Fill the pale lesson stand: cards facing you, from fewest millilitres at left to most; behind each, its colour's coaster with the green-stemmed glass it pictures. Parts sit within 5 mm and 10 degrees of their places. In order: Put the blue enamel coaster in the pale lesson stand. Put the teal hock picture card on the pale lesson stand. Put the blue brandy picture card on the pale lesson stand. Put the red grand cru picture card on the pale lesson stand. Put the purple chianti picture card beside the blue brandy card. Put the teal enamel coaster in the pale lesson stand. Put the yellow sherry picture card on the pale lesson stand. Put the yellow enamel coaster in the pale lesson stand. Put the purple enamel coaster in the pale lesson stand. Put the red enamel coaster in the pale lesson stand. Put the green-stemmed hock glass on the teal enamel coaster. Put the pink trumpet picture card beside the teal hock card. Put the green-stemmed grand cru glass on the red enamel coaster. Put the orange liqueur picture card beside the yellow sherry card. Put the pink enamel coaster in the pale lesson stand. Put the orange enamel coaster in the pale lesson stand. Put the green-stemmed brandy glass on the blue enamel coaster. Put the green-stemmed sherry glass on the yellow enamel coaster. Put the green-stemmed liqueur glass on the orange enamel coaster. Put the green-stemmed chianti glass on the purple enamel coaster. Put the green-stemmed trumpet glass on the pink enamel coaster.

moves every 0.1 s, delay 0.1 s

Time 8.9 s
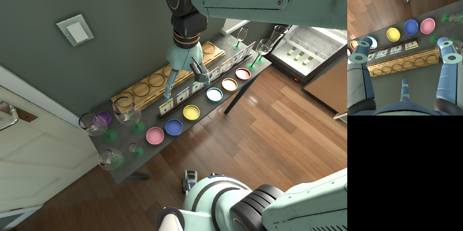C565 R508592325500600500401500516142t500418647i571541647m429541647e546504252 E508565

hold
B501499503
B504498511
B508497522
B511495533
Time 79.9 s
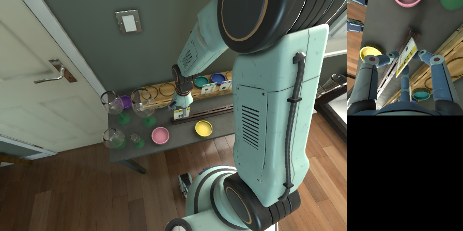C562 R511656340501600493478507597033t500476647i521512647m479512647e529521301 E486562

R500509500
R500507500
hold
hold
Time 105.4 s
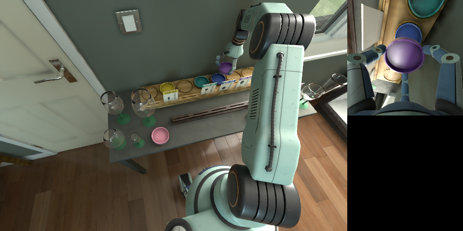C562 R583647409500600498492502600085t500447646i543525646m458524646e563553330 E486562

R541525512500498500500
R534528510501498500500
R522526506501498499500
R511523503
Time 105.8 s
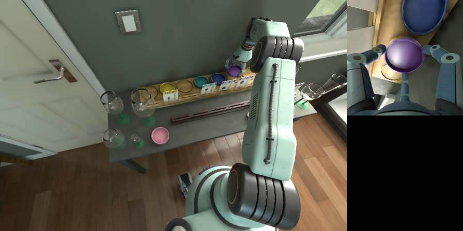C562 R600659413500600498488502599085t500447647i543524646m458524646e573569335 E486562

R504517502
R501512501
R500507500
R500503500
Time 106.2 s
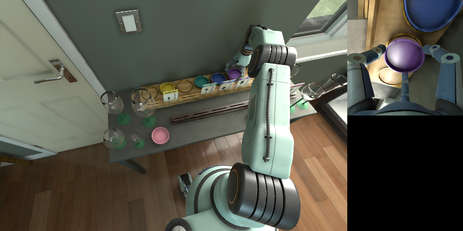C562 R602666414501600498487502599085t500447647i543524646m458524646e575577336 E486562

R500501500
hold
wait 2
R499500500
R499502500
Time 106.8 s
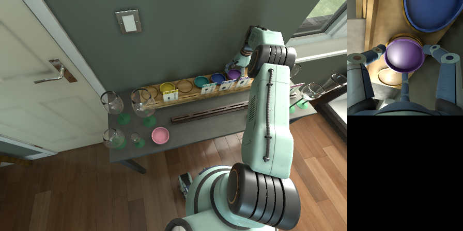C562 R602666414501600499488501599085t500447647i543524646m458524646e575577336 E486562

R500503501
R500503501
R500503500
R500503500
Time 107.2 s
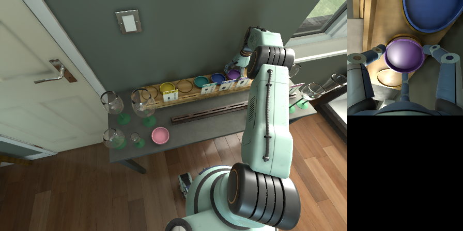C562 R602668414501600499488501599085t500447647i543524646m458524646e575578337 E486562

R500503500
R500503500
R500503500
Ri479488496m519488496
